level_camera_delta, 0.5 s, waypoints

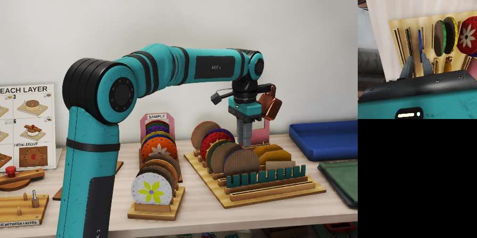R 170 562 1455, -1 100 0, -39 -1 92, 22. Camera 716, -1 32 95, 100 3 0

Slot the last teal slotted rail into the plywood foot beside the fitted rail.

R566517486500515498500
